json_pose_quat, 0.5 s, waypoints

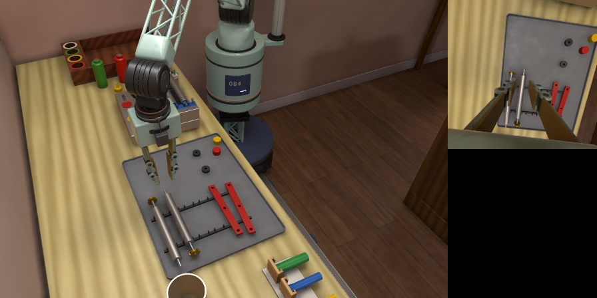R 901 -339 145, -3 0 -100, -32 95 1, 36. Base. Camera 1701 -249 980, -73 8 -68, 11 99 0
{"arm": {"position": [0.901, -0.339, 0.145], "rotation": [0.012, 0.161, -0.987, -0.004], "gripper": 0.036}, "base": [0.000, 0.000, 0.000]}

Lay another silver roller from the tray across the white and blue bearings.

{"arm": {"position": [1.017, -0.341, 0.105], "rotation": [0.007, 0.148, -0.989, 0.000]}}
